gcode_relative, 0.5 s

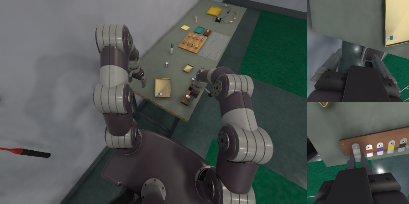R 519 -14 51, 1 0 -100, 99 -11 1, 19. L 418 361 118, 0 0 -100, 0 -100 0, 94. Camera 3 31 745, 45 23 -86, 45 -89 0

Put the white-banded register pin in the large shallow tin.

T1 G91 G1 X-6.9 Y113.3 Z10.3 A0.4 B-4.0 C15.1 S15.4
T2 G91 G1 X-0.2 Y0.3 Z0.0
